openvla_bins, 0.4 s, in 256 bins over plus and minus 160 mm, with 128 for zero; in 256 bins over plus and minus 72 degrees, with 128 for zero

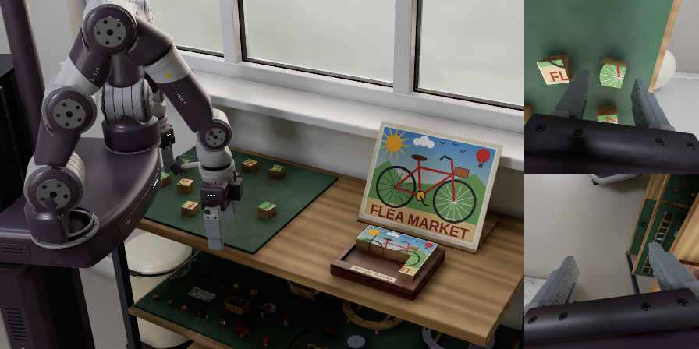R -80 111 1555, 6 88 47, 21 -48 86, 94. L -291 -27 2212, 5 88 47, -77 -27 58, 56. Base. Camera 1085, -6 -88 -48

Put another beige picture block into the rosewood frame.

128 128 128 128 128 128 255 129 143 136 128 128 128 152 128 128 128
